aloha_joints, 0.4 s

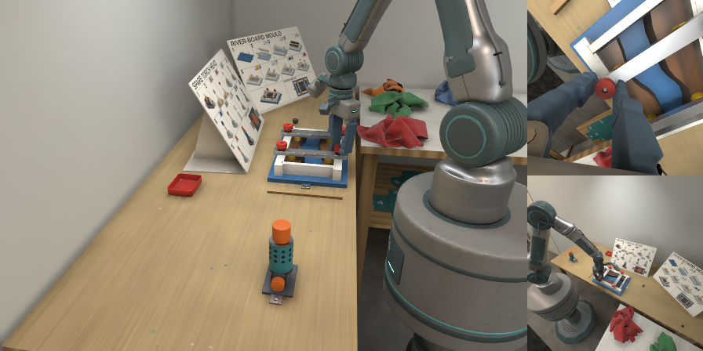R joints 50 22 128 1 30 92, 297 -315 78, 1 1 -100, 60 -80 0, 30. Torso joints 165. Base. Camera 355 831 598, 12 -87 -48, -99 -13 0
[0.874, 0.387, 2.232, 0.019, 0.524, 1.607, 0.33, 0.165, 0.000, 0.000, 0.000]

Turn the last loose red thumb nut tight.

[0.899, 0.379, 2.249, 0.005, 0.514, 2.552, 0.00, 0.165, 0.000, 0.000, 0.000]
